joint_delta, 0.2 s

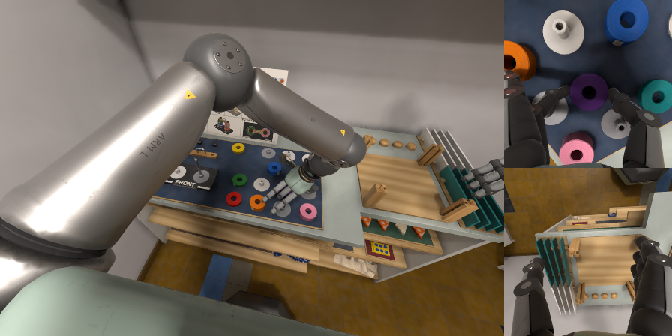R joints -20 129 13 96 -73 35 23, 472 -505 240, 0 0 -100, 0 100 0, 126, tips 0 -75 145, 23 74 147, 0 74 147, -23 74 147. L joints 108 -16 -125 83 -70 12 -31, 519 -34 31, 20 28 -94, 81 -59 0, 51, tips 0 36 145, 23 -97 134, 0 -32 146, -23 -101 131. Torso joints 673. Base. Head 12 50. Camera 130 12 595, 63 13 -77, 20 -98 0

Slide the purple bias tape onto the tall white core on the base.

R501500500501500500500500 L519513514519491507501484t500489498i500504503m500517496r500507506 B500500500 E500500
